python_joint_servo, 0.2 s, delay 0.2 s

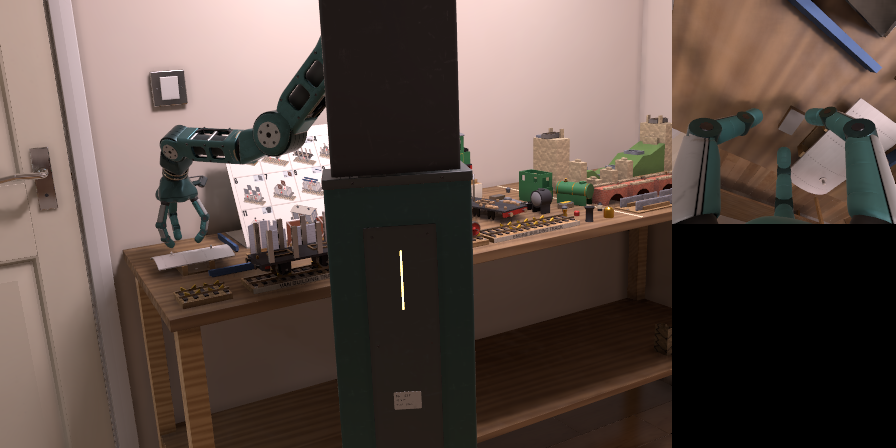R joints -64 36 57 -25 -61 -138, 354 480 46, 0 0 -100, -88 -48 0, 58, tips 0 -37 153, 32 19 152, -32 18 152. Torso joints 718. Base. Camera -1217 78 436, 97 2 -24, 0 -100 -7
arm.servo_j([-1.126, 0.633, 0.992, -0.442, -1.070, -2.413])
arm.gripper.move(0.058)
arm.move_thumb(0.000, -0.037, 0.153)
arm.move_index(0.032, 0.019, 0.152)
arm.move_middle(-0.032, 0.018, 0.152)
torso.move(0.718)
base.move(0.000, 0.000, 0.000)

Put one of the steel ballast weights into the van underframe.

arm.servo_j([-1.126, 0.631, 1.025, -0.435, -1.097, -2.427])
arm.move_thumb(0.000, -0.038, 0.152)
arm.move_index(0.033, 0.018, 0.153)
arm.move_middle(-0.033, 0.018, 0.153)
torso.move(0.703)
